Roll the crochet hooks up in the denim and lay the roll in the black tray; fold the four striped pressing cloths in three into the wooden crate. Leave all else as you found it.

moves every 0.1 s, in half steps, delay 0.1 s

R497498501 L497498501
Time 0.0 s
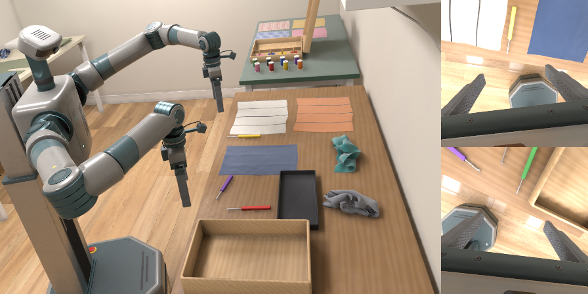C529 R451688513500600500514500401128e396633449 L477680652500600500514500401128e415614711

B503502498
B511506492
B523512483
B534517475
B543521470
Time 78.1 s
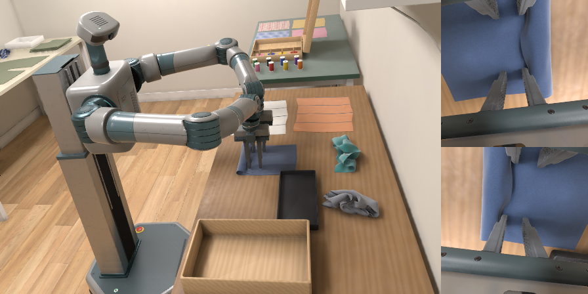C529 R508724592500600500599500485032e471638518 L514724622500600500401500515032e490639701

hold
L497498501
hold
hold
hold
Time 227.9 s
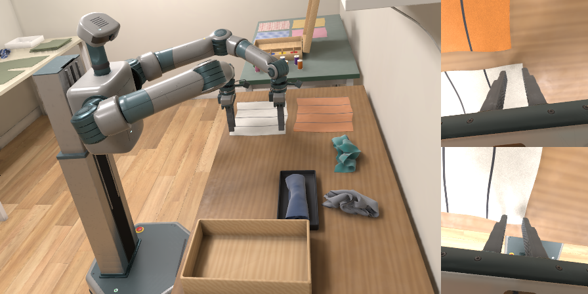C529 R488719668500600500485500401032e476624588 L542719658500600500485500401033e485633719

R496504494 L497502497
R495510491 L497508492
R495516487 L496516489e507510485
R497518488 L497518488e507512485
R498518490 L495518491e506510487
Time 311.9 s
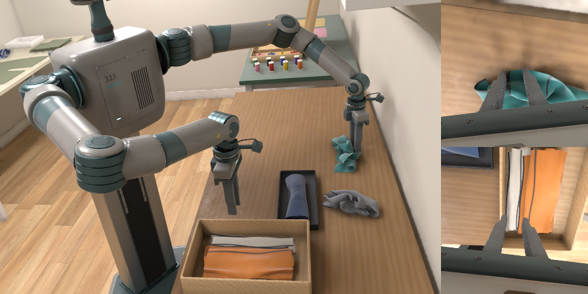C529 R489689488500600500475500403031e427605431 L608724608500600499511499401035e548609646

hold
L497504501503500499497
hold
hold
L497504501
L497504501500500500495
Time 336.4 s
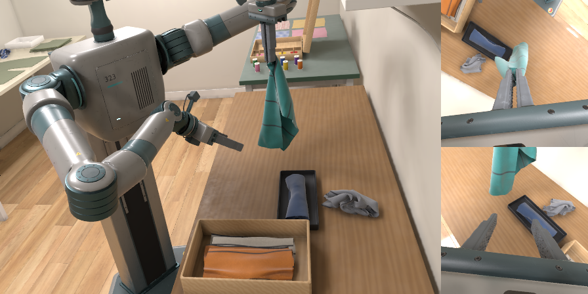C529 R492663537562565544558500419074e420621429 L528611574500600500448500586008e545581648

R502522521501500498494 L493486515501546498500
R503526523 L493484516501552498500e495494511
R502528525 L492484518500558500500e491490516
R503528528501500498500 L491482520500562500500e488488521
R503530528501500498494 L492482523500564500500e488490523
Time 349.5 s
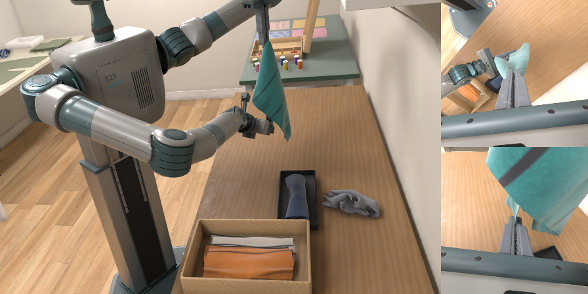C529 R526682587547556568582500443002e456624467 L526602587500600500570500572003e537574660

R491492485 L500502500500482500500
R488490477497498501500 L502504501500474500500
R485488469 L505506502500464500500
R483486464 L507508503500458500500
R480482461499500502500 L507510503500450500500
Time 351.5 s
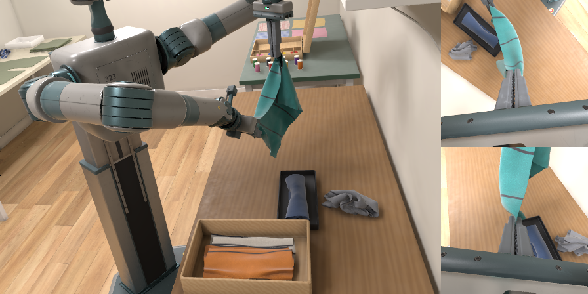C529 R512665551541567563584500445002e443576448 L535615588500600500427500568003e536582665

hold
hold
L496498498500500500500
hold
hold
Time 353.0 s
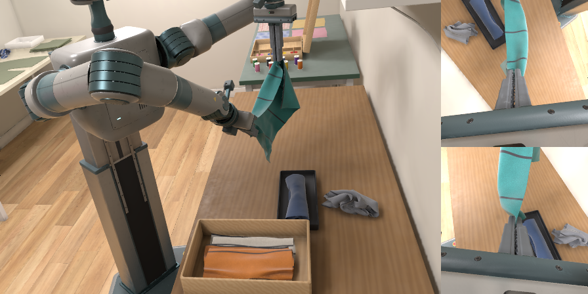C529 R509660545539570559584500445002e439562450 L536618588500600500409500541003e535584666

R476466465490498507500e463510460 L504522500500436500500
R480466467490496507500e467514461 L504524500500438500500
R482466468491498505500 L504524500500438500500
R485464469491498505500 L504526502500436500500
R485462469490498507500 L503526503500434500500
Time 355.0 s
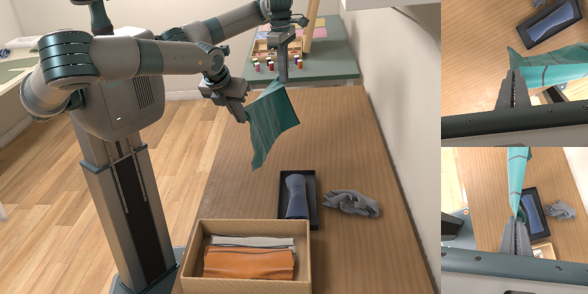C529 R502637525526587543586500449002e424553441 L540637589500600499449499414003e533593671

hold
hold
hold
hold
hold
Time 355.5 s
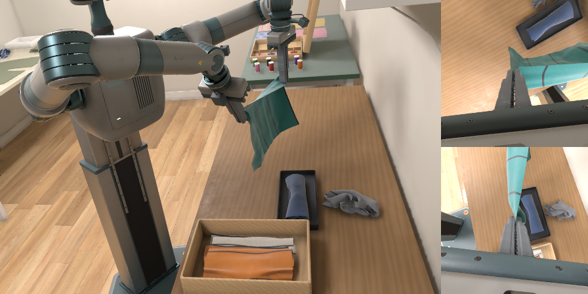C529 R502637525526587543586500449002e424553441 L540637589500600499449499414003e533593671

hold
hold
hold
hold
hold
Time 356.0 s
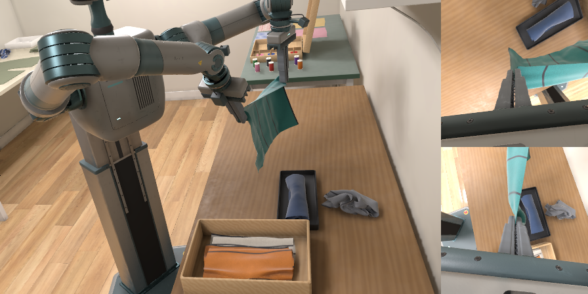C529 R502637525526587543586500449002e424553441 L540637589500600499449499414003e533593671

hold
B500500501
B496503509
B489507524
B481512541
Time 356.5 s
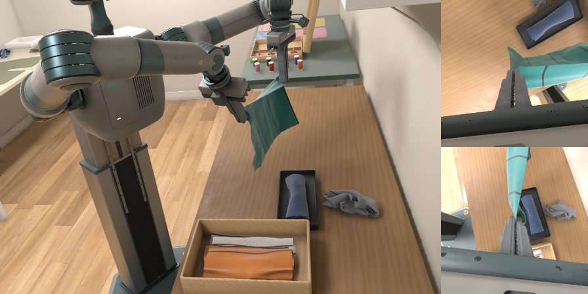C529 R502637527525586544587500450002e428553445 L540637592500600500451499413003e529593678

B475516554
B470518563
B468519568
R496498494500500500500 B469518567
B472517560
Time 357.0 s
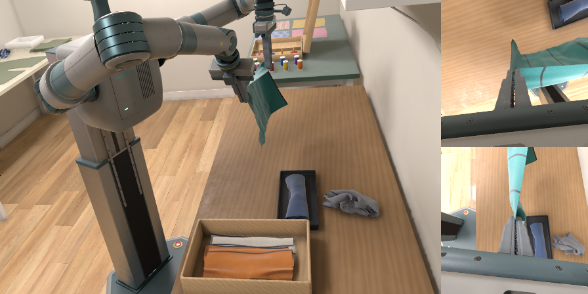C529 R504637570515587548596500470002e451553473 L527637641500600498471498404003e496593723

B477514550
B485510536
B493504518
R500500489
hold
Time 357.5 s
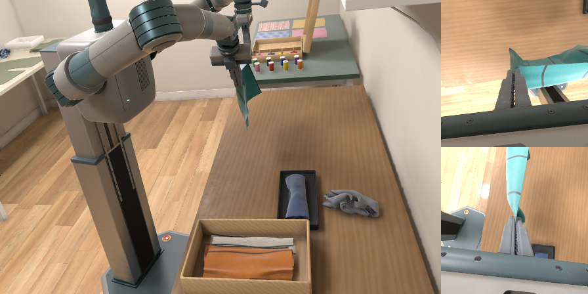C529 R501637594508587549599500483002e459554487 L514637668500600498484498401003e478592740

hold
hold
hold
hold
hold
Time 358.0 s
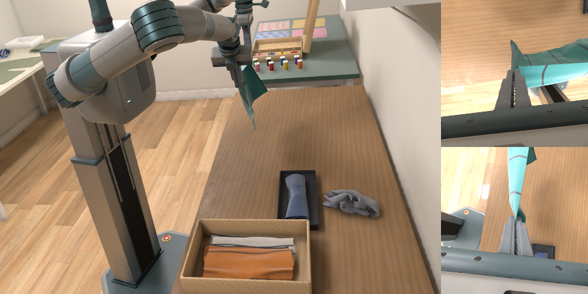C529 R501637594508587549599500483002e459553487 L514637667500600499484499401003e478593741

hold
hold
hold
hold
R496498500 L496498500500500500500
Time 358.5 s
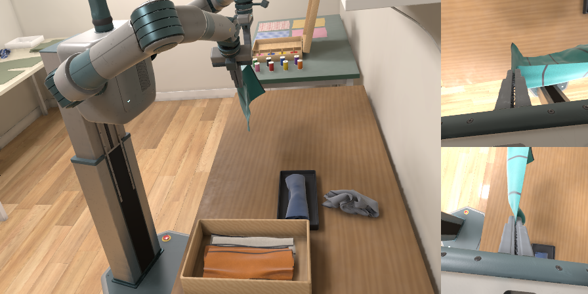C529 R502637593508587549599500483002e459554487 L514637667500600499484499401003e478593741

hold
hold
hold
hold
hold
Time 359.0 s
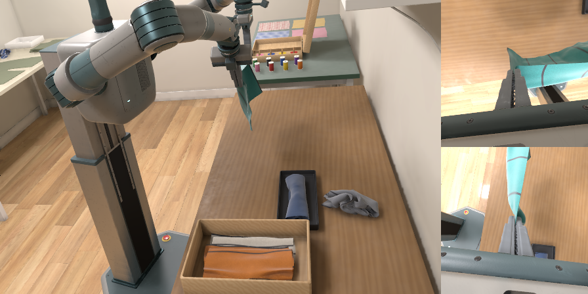C529 R502637593508587549599500483002e459554487 L514637666500600498484498401003e478593741

hold
hold
hold
hold
hold
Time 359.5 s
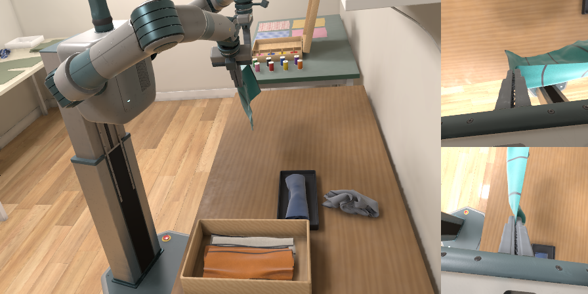C529 R501637593508587549599500483002e459554487 L514637667500600498484498401003e478593741

hold
hold
hold
hold
hold
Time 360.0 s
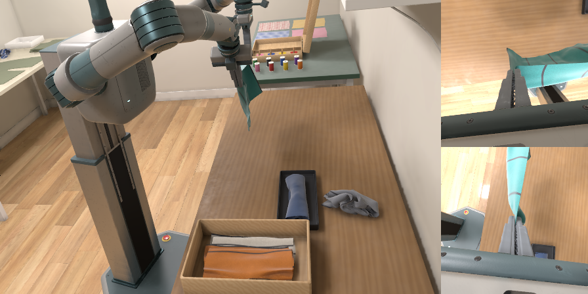C529 R501637593508587549599500483002e459554487 L514637666500600498484498401003e478593741

hold
hold
hold
hold
hold
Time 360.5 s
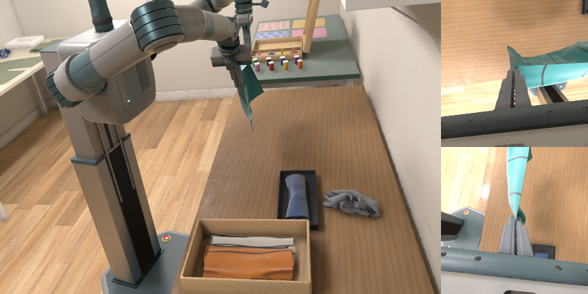C529 R501637593508587549599500483002e459554487 L514637666500600498484498401003e478593741

hold
hold
hold
hold
hold
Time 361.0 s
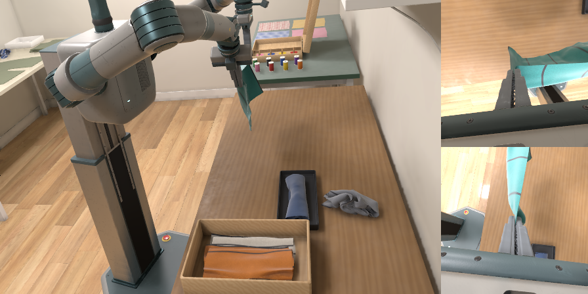C529 R501637593508587549599500483002e459554487 L514637666500600498484498401003e478593741

hold
hold
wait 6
R504500495 L504498500501502498500
R513500495 L513500499502502496500
R530504492 L530504496501502494500
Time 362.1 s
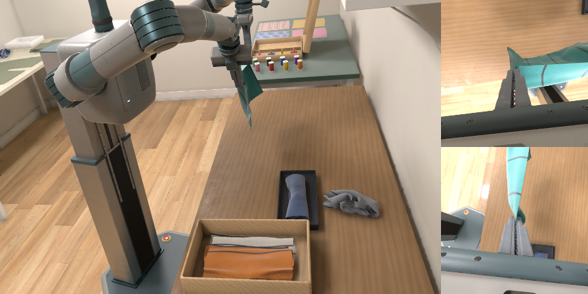C529 R502637593508587549599500483002e460554487 L515637666501600498484498401003e478593740

R546506490 L546506494500500489500
R563512486e525540509 L563510491499500487500
R576514486e529546513 L576512488501500483500
R586516484e531548518 L585514485499500482500
R595518483e535552524 L592516484498500479500
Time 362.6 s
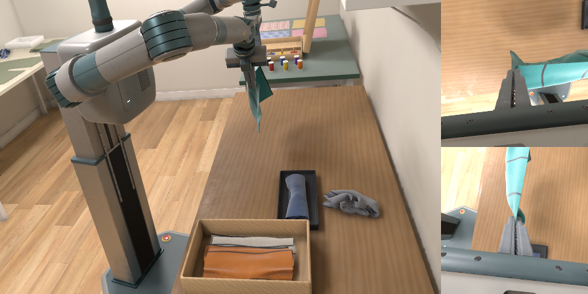C529 R517640591507587549599501484002e465562489 L529640664509600497484499401003e482591738

R600520483e537556530 L597518484497502477500
R601520484e539560535 L601520484498502475500
R602524482e539558541 L601522484498502475500
R600526483 L600524483498500475500
R595528483499500497500 L592526484497500477500
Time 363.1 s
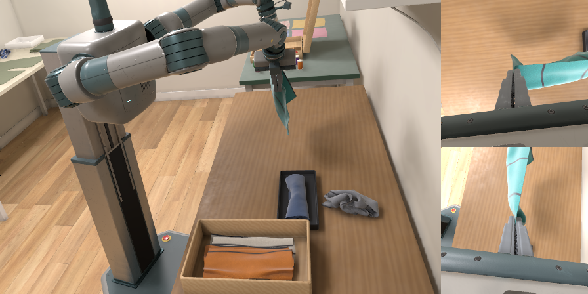C529 R539645589507587550599501484002e473574497 L551645661525597495484499401003e487589734

R588528484 L585526485497500477500
R576530486 L574526487498500479500
R562530488 L562526488497502481500
R545530492e520536544 L546528490498502484500
R530530492 L531530494499500487500
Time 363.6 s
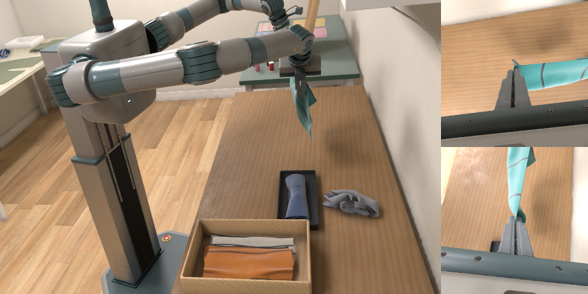C529 R556652586507587549599501484002e479585507 L568652658538592493483499401003e491590731

R512532497 L512530497499500488500
R499536497 L497534501500500491500
R485542500500500496500 L484540502499500493500
R475546502 L477546503501500494500e489512510
R471548502500502496500 L472548503501500494500e489512510
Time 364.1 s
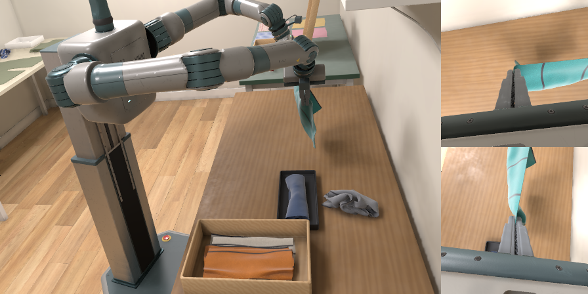C529 R556661587509587549599499484002e479590507 L568661658544589492484499401003e489593733

R468550503500502496500 L470550504e489514510
R465550504501502494500 L466550507499500497500e486516511
R463550503 L464550508
R463546505500500496500e494508484 L464546506
R461546504498500495500 L462546507
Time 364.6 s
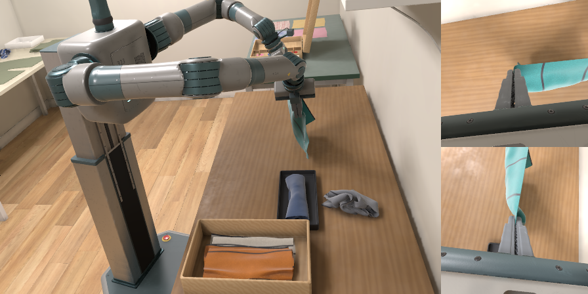C529 R550671588512586549598496483002e478592502 L562671659546588492484499401003e486596735

R458546505498502495500 L458546505
R454546506498502495500 L453548507501500503500
R447548507500502496500 L448548508
R444550508501500494500 L446550509502500505500
R441550509501500494500e496492494 L443552510502500505500
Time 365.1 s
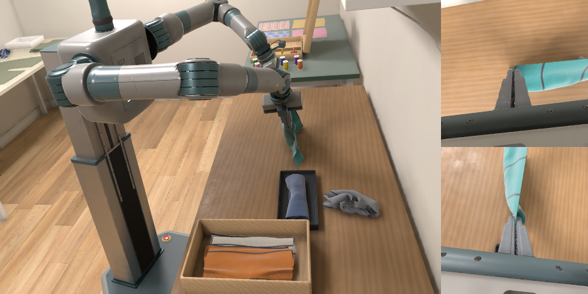C529 R540684589517586548598491481002e476592498 L551683661545589492484500401003e482600738

R439552508499500493500e500484504 L440552511501500507500
R437550509499502493500 L436552511501500507500
R434552510498502495500e503488512 L433552512501500507500
R432552509498502495500e502516501 L433550512503500508500
R431550508498500495500e496546481 L434550510502500510500
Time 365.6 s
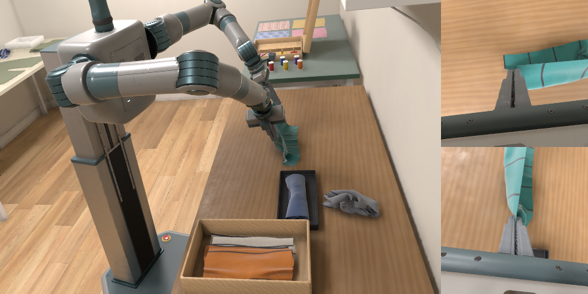C529 R526696591522586547597486480002e476589499 L538696663540591493483500401003e479603740

R432548509499502493500e493570471 L437548509502500510500
R434548510501502494500e491578472 L436548511503500508500e496508500
R437546509501502494500e488580473 L436546511503500508500e495508502
R438546512501502494500e486582476 L435546513501500507500e494516504
R440540511499502493500 L440540511500500509500e496508500
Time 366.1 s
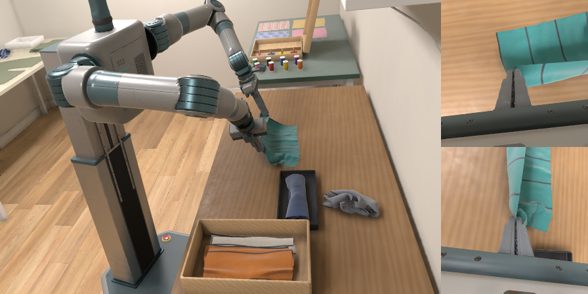C529 R512707594526585546596482479002e474605493 L524707665534594494483500401003e477605741

R443538510499502493500 L443538510501500507500e501506498
R447536507 L446536509503500508500e502508496
R449534506500500496500 L450534508503500508500e502510496
R454528506500500496500 L455530508501498507500
R460524506500500496500 L459526508502498505500
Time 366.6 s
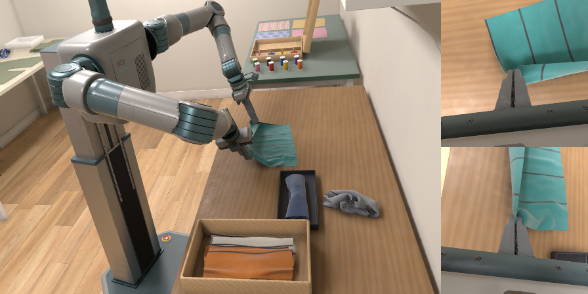C529 R501715595530584545595478479002e470620490 L513715667528596495483500401003e476606741

R465520504500502496500 L464520506500500504500
R472516503 L472516505
R478512501 L479512502501500503500
R485508500 L486508502
hold
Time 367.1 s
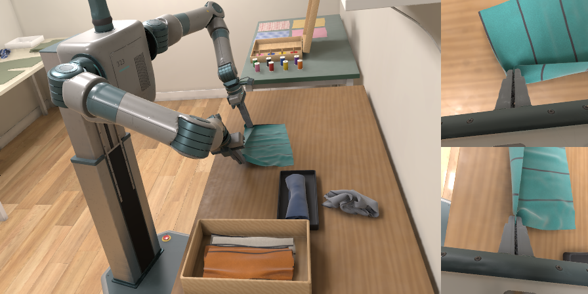C529 R496719596532583545594476478002e468628489 L508719668526596495483499401003e477607741

hold
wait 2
R491502500 L491500500
R486506502 L484504502
R479510504 L479506504
R475512502501500498510 L477506503502500501510
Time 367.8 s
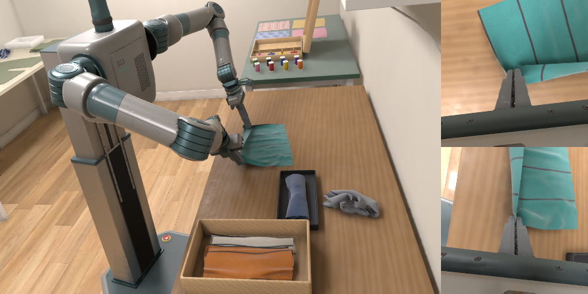C529 R494720597532584545594476478002e467630489 L506720668526596495483500401003e476607741

R475508502501500498509 L481502503502500501508
R479504502501500498517 L487500501500500500511
R483502503
R483502503500500500520 L494498499500500500520
R483500503 L494498499
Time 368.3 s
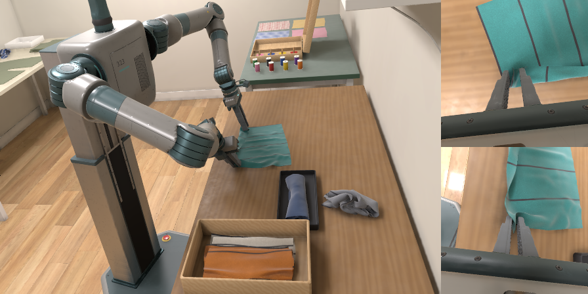C529 R490722597533583545594475478029e465634488 L503721669526597495483500401032e476608741

R479502504 L491498500
R472502503 L489496500
R465502504 L487492501
R458504505 L484486502
R456504506e496516505 L481480503
